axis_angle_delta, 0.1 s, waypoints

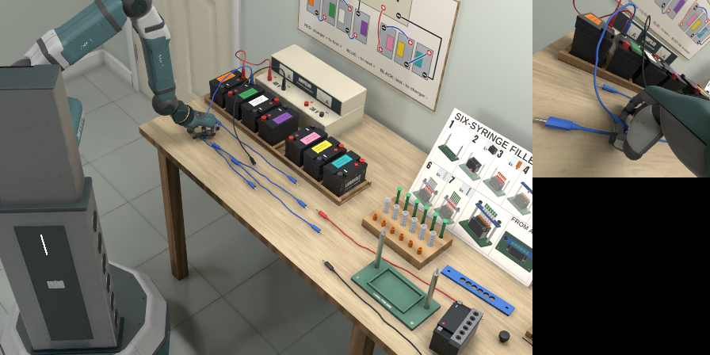R 279 -432 775, 16 -1 -99, 23 -97 4, 1, tips 19 35 105, 19 56 108, 6 45 63. Base. Camera -1459 -512 2226, 73 -5 -68, -5 -100 2

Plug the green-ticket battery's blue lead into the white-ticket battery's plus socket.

position: -0.2 -0.1 -0.2; rotation: -0.27 0.56 0.78 30.0; gripper: 0.0; thumb: -0.1 0.5 -0.1; index: 0.1 -0.6 -0.2; middle: 0.0 0.0 0.0
base: 0.0 0.0 0.0
